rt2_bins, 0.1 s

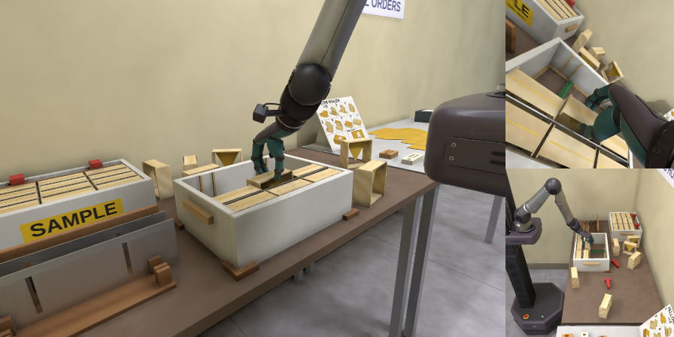R 512 57 920, 3 -7 -100, 100 -1 3, 35, tips 15 22 124, 23 71 125, 6 71 125, -10 43 56, -22 42 51. Base. Camera 20 496 1145, 75 -59 -31, -63 -78 -5

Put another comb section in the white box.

0 128 128 127 130 128 128 203 128 128 128 128 128 128 128 128 128 128 128 128 128 128 128 128 128 128
